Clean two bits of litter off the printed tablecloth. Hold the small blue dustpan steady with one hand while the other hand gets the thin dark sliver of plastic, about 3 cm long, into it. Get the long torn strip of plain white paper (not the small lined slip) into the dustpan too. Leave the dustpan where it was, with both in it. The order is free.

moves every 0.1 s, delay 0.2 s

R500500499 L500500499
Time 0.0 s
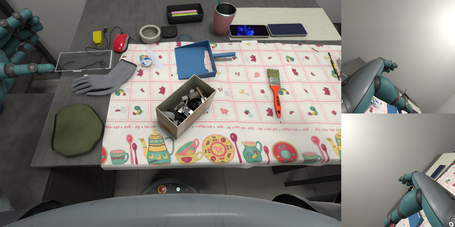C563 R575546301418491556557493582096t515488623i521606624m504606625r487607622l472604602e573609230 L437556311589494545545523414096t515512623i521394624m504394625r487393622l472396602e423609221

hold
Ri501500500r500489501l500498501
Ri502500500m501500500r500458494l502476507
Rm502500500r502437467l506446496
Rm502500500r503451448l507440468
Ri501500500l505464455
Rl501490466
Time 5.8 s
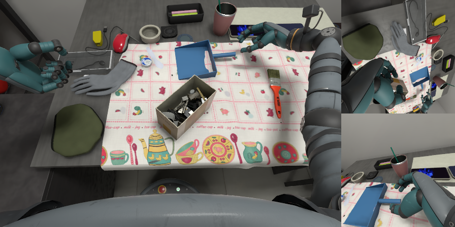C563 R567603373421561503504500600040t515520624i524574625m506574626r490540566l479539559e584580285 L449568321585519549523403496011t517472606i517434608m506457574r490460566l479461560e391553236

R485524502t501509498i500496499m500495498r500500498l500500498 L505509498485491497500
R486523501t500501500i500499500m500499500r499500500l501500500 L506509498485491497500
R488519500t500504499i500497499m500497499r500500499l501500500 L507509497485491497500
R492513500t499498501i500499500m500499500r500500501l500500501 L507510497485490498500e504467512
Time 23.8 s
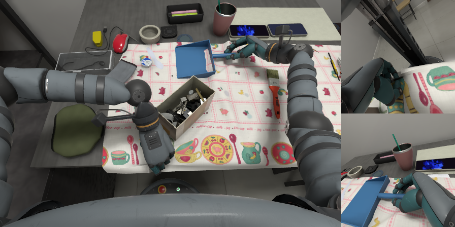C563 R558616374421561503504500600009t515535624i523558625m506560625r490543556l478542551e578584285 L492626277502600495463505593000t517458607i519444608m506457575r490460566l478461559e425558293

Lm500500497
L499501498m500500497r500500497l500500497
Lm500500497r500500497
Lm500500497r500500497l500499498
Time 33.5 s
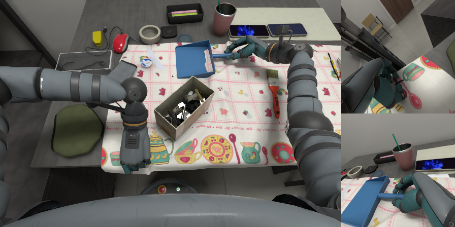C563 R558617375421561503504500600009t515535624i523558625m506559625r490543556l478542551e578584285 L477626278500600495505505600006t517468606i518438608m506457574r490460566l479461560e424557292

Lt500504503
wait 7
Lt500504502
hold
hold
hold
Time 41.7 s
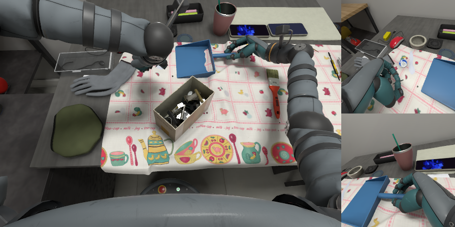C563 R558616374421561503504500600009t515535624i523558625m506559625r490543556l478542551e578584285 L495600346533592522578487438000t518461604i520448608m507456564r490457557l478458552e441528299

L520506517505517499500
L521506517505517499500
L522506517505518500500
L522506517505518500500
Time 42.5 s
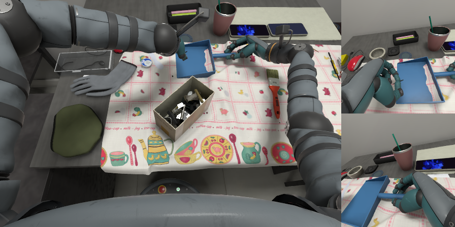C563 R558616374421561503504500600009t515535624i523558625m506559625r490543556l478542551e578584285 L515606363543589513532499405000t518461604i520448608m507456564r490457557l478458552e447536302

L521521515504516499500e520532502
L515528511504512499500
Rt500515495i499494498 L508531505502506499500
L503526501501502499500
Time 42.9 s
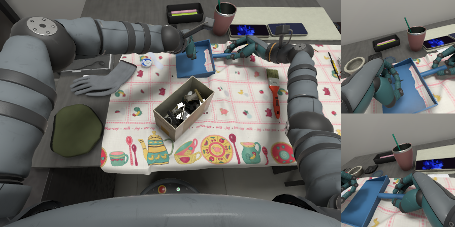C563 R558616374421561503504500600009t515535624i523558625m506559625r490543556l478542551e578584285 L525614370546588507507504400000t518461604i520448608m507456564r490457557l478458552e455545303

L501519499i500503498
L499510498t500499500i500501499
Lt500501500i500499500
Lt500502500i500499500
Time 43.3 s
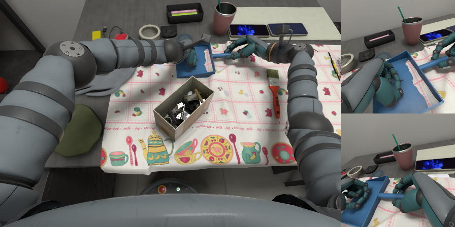C563 R558616374421561503504500600009t515535624i523558625m506559625r490543556l478542551e578584285 L527624372547588506504505400000t517461604i519448608m507456564r490457557l478458552e460555302

Lt500503500i500498500
Lt500503500i500497500
Lt500507502i499491499m500501503r500501502l500501502
Lt500508502i499491499m500500506r500502504l500501504
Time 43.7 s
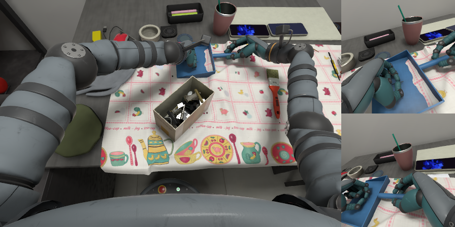C563 R558616374421561503504500600009t515535624i523558625m506559625r490543556l478542551e578584285 L527624372547588507504506400000t517463604i519446608m507456564r490457557l478458552e460555302

Lt500504501m500500506r500500504
Li499497500m500500506r500500504l501501504
L499498498
L497491498r500500502l501501503
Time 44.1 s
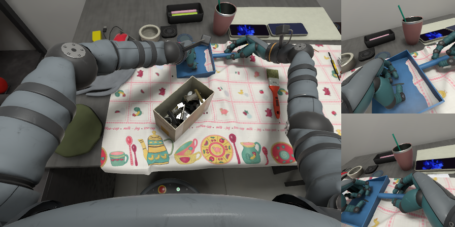C563 R558616374421561503504500600009t515535624i523558625m506559625r490543556l478542551e578584285 L527624372547588507504506400008t517470606i518437607m507456571r490458561l478460556e460555302

L496481498r500500502
L495473497m500500501
L494470497r500501501
L495471497r500501501
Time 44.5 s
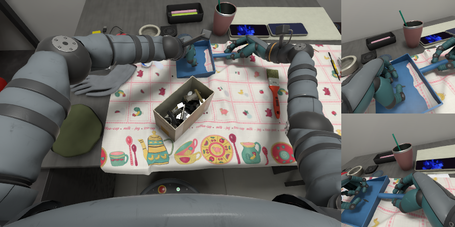C563 R558616374421561503504500600009t515535624i523558625m506559625r490543556l478542551e578584285 L526619372547588507504506400008t517469606i518436608m507457573r490458564l479461559e458552302

L496477497
L497487498
hold
hold
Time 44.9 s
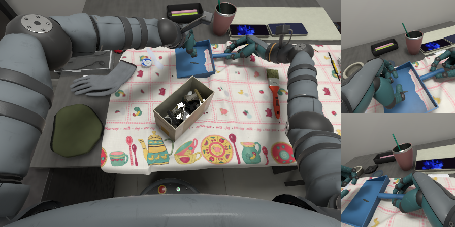C563 R558616374421561503504500600009t515535624i523558625m506559625r490543556l478542551e578584285 L525607371547588507504506400008t517469606i518436608m507457574r490459566l479461559e454544303

hold
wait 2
L499499497
hold
hold
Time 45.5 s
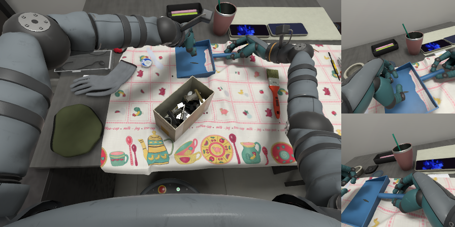C563 R558616374421561503504500600009t515535624i523558625m506559625r490543556l478542551e578584285 L525607371547588507504506400008t517469606i518436608m507457574r490459566l479461559e454543303

hold
L499500498t500501502i499499503
Lt501508509i498491511
Lt501522517i497476517
Lt499534515i498467512
Lt498530507i500474504
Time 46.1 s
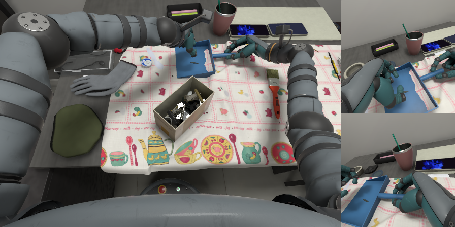C563 R558616374421561503504500600009t515535624i523558625m506559625r490543556l478542551e578584285 L525607371547588507504506400017t518475613i516429617m507457574r490459566l479461559e453543303

Lt498519500
Lt498508499i501493499
Lt499505499
hold
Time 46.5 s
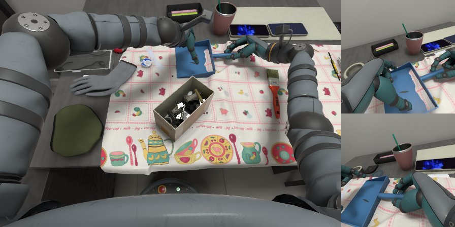C563 R558616374421561503504500600009t515535624i523558625m506559625r490543556l478542551e578584285 L525607371547588507504506400070t515511623i515395624m507457574r490459566l479461559e453543303

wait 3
L493499497500498501500t500495501i500501500
L488499497499496502500t500489501i500507501
L484499498499495503500t500485501i500511501
L483499498499495503500t500487500i500509499
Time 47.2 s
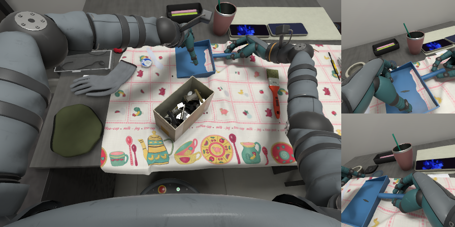C563 R558616374421561503504500600009t515535624i523558625m506559625r490543556l478542551e578584285 L522607371545589508507505400063t515507624i515401626m507457574r490459566l479461559e452543303

L481499498498494503500t500488500i500506499
L479500498498493504500t499487500i499507499
L478500497498493504500t499487500i499511500
L477499497498492504500t500489500i500511500
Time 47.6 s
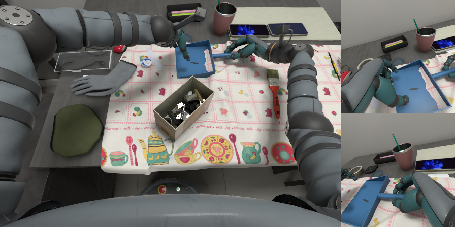C563 R558616374421561503504500600009t515535624i523558625m506559625r490543556l478542551e578584285 L515607371541591509515503401043t515492624i515411626m507457574r490459566l479461559e449541302

L476499498498492504500t500491500i500512500
L477500498498492505500t500502500i500502500
L477500498498492505500t501497499i501506499m500500499r500500499l500500499e494502499
L477499498497492504500t501500500i500503500m499500500r500500501l500500501e493504499
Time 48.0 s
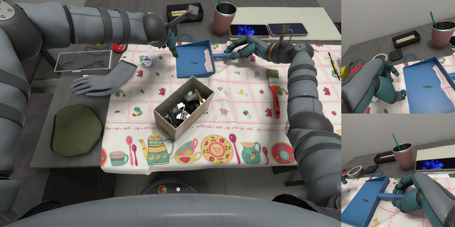C563 R558616374421561503504500600009t515535624i523558625m506559625r490543556l478542551e578584285 L505607370534594511526502404022t515478624i515425626m507457574r490459566l479461559e446538302

L477500498497493504500t500497500i500505500r500500501
L479500498498493504500t500501500i500500501l500500501
L481499498499493504500t500495499i501505499m500500499r500500499l500500499
L483499498499494503500t500499500i500503500m500500501r500501500l500500499
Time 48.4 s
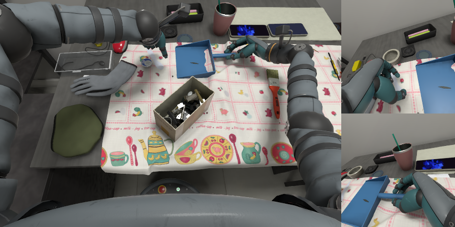C563 R558616374421561503504500600009t515535624i523558625m506559625r490543556l478542551e578584285 L495608370526596511537500407020t515478624i515428625m506457574r490459566l479461560e442538301

L485499499499495503500t500499500i500503499m500499500
L487500499499496502500t500495500i500506499m500500498r500500498l501500498
L489500498499496502500t500501500i499500500m500500501r500499500l501500500
L490500498499497502500t500497500i500503500m501500500r500499499l501500500
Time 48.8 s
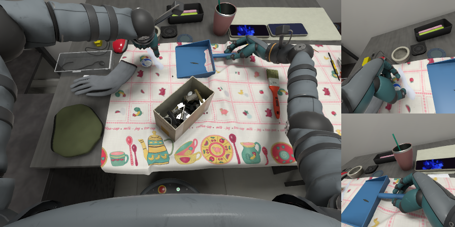C563 R558616374421561503504500600009t515535624i523558625m506559625r490543556l478542551e578584285 L488607370520597511546501411017t515476624i516432625m506456574r490460566l478461559e441537300

Lt499502501i499497501m500500502r500500501l500500501
hold
L499499499
hold
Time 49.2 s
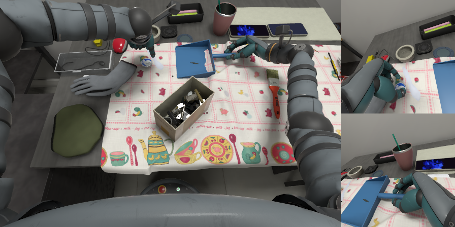C563 R558616374421561503504500600009t515535624i523558625m506559625r490543556l478542551e578584285 L485608370518598511549500413015t515475625i515432625m506457574r490460565l479461559e440537300

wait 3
L499499499
hold
hold
L503507501502500496500
L506516504504500491500
L506523505505499490500
L505525504505499491500
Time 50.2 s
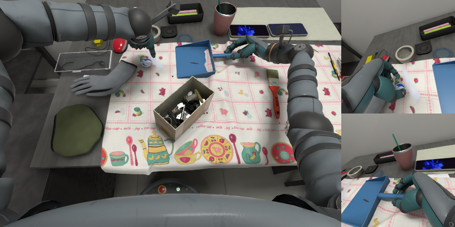C563 R558616374421561503504500600009t515535624i523558625m506559625r490543556l478542551e578584285 L485609370520597512549500413017t515476625i515431626m506457575r490460566l479461559e440538300

L504523501504500495500
L501517500502500498500
L500509499
hold
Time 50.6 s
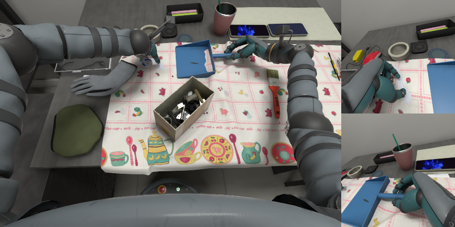C563 R558616374421561503504500600009t515535624i523558625m506559625r490543556l478542551e578584285 L488619373532593518549500413017t515476625i515431626m506457575r490460566l479461559e440546300

hold
hold
Rt501515495 Lt500500499
hold
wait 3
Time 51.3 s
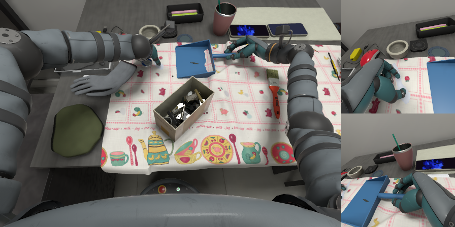C563 R558616374421561503504500600009t515535624i523558625m506559625r490543556l478542551e578584285 L489621373532593519549500413017t515476624i515431626m506457575r490460566l479461559e440548300

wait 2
Li500500499
Lt500499500
hold
L499500499
Lt501496500i501504500m500500498r500500499l500500499
Lt501494499i501506499m500500497r500500497l500500497
Lt500496500i500503500m500500497
Li500502500m500500497r500500497l501500497
Lm500500497r500499498l500499498
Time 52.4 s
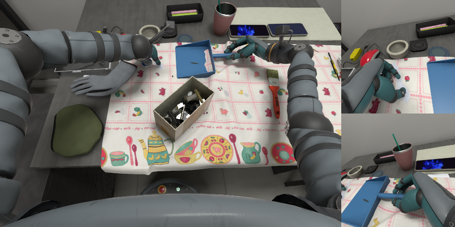C563 R558616374421561503504500600009t515535624i523558625m506559625r490543556l478542551e578584285 L489621373532593518549500413012t516473624i516434625m506457573r490460565l479461558e440548300

L499500498
Lt499499500
Lt500495499i500505499l500500501
Lt500490498i501509498m500499498r500499498l500500499
Lt500489497i501510497m500500497r500500497l500499498
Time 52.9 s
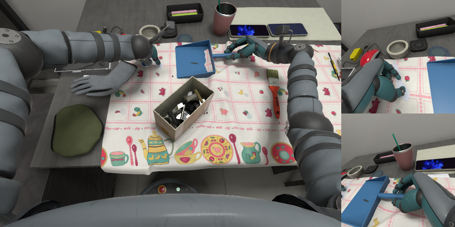C563 R558616374421561503504500600009t515535624i523558625m506559625r490543556l478542551e578584285 L489621373532593519549500413009t516471624i516436625m506457569r490459561l478460555e440548300

L499499499t500491498i501508498m500500497r500500497l501499498
Lt500494498i500506499m500500497r499499497l501499498
Lt501493498i501507498m500499498l500499498
Lt499506503i498493503m500500509r500501508l500502507
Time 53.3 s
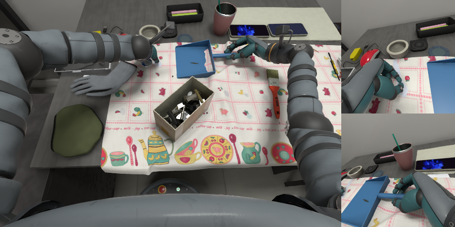C563 R558616374421561503504500600009t515535624i523558625m506559625r490543556l478542551e578584285 L488622373532593518549500413000t516460622i517446622m506457566r490459559l478459553e440548300

Lt499504503i499495503m500500510
Lt499502502i499497502r500501507
Lt500497501i500502501
Lt500496500i500504500
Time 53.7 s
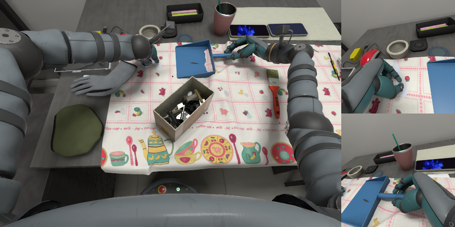C563 R558616374421561503504500600009t515535624i523558625m506559625r490543556l478542551e578584285 L489621373532593519549500413000t515463624i516443625m506457572r490460564l479461558e440548300

Lt500495500i501505500
Lt500495500i501505500
Lt500495500i501505499
Lt500494499i501506498
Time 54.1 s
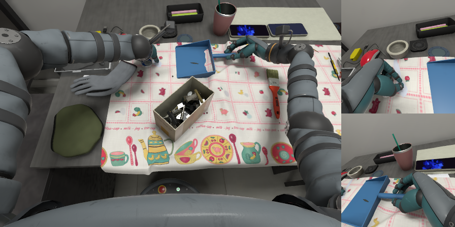C563 R558616374421561503504500600009t515535624i523558625m506559625r490543556l478542551e578584285 L489621373532593519549500413000t515459624i516446626m506456574r490460566l479461560e440548300

Lt500493498i501506498
L499497499t501484493i502517493m500500498r500500498l500500498
L499493499t503474488i505526488m500500497r500500497l501500497
L499487499t503474487i505527487m500500497r500500497
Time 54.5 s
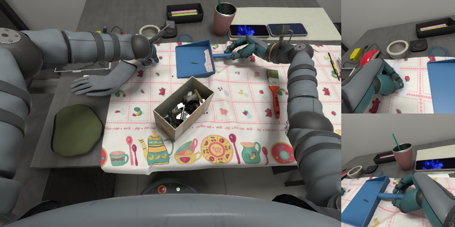C563 R558616374421561503504500600009t515535624i523558625m506559625r490543556l478542551e578584285 L489621373532593519549500413000t515458625i517447626m506456574r490460566l479461560e440548301

L499484498t504472486i506529485m500500497r500500497l501499497
L499479498m500500497r500500497
L500475498m500500497r500500497l500500498
L500473499t505476489i505526488m500500497r500500497l500500498
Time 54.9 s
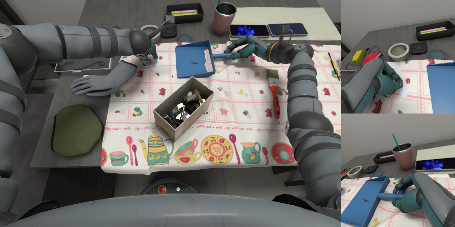C563 R558616374421561503504500600009t515535624i523558625m506559625r490543556l478542551e578584285 L488616373532593519549500413000t514456624i517448626m506456570r490460562l479461556e439545300

L499474499m500500497l500500498
L499484499t503486494i503516493m500500497r500499497l500499498
L499495498t502496498i501505498m500500497l500499498
Lt502498498i501501499m500499499r500499499l500499499
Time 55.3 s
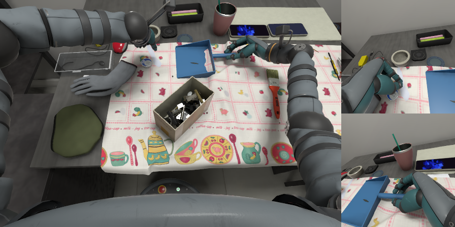C563 R558616374421561503504500600009t515535624i523558625m506559625r490543556l478542551e578584285 L488605373532593519549500413000t513457624i517449626m506456566r490460559l479460553e437539299

Lt501496498i501503499m500500501r500499501l500500501
Lm500500503r500499502l501500502
L499501499t501496499r500500502
L498506502499502500500t501502499i500499500m500500503r500500502l500500502
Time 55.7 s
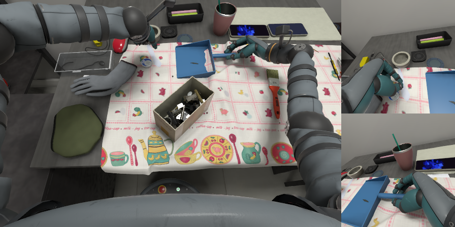C563 R558616374421561503504500600009t515535624i523558625m506559625r490543556l478542551e578584285 L488604373532593519549500413000t514459624i517447626m506456565r490459557l478459552e437538299

L497513504498504500500t501512500i499488501m500501505r500500502l500501504
L495518505498504500500t500518500i498480501m500500506r500503504
L495520506498505501500i498484500m500500505r500503504l500500503
L496520505498504501500r500501503l500500502
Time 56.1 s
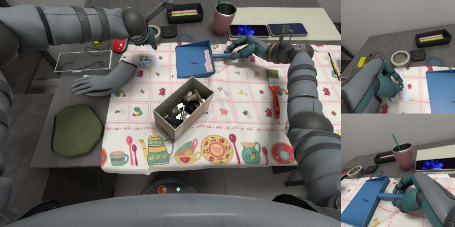C563 R558616374421561503504500600009t515535624i523558625m506559625r490543556l478542551e578584285 L488607374533593516546499411000t515462623i517445626m506456569r490458560l478460555e437540300

L497519502499502500500
L498516500499501500500r500499501
L499513499500501500500t500500501r500499501
L499510499r500499501l500501501
